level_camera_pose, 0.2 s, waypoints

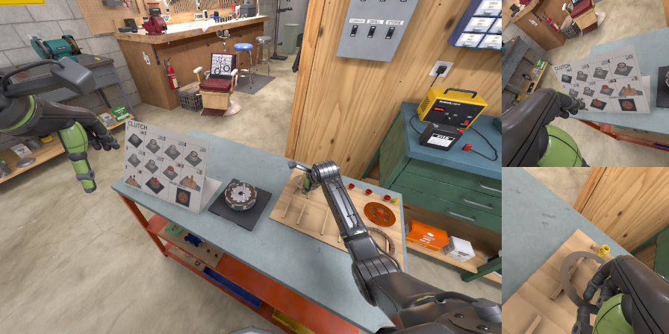R 224 604 520, -14 99 -3, 34 7 94, 3, tips 18 34 106, 18 59 108, 7 44 68, -10 41 61, -22 40 55. L -277 230 264, 1 100 0, 22 0 -97, 96, tips 15 12 123, 21 -106 124, 4 -106 125, -13 -107 122, -28 -104 102. Base. Camera 657, 0 67 74, 100 0 0
R556651380486599497534507594003t500500500i500500500m500500500r500500500l500500500 L431558316501600500522500403096t500500500i500500500m500500500r500500500l500500500 B500500500

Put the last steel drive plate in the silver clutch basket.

R556646380486599498534507594000t500501499i501495496l501501499 L431558316500600500522500403096
